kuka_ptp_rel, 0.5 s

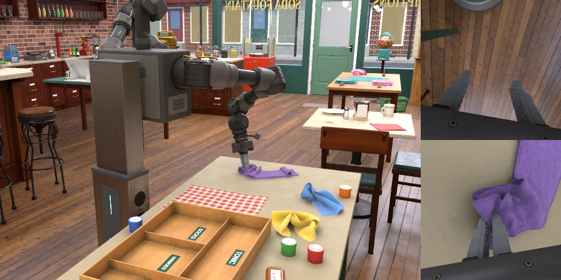R joints 85 25 -126 109 -72 -11 17, 393 -288 21, -13 -29 -95, -36 -88 31, 7. L joints 133 22 -146 132 -39 10 -173, 411 238 248, 0 0 -100, -7 100 0, 59. Torso joints 795. Base. Camera -1203 -1214 657, 79 56 -26, 58 -82 0

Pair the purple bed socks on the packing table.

R: PTP_REL {A1 3.09, A2 3.06, A3 0.54, A4 4.63, A5 2.71, A6 -0.54, A7 -0.17}
R: GRIP(5.0)
L: PTP_REL {A1 0.10, A2 0.05, A3 0.00, A4 0.09, A5 -0.01, A6 0.01, A7 0.02}
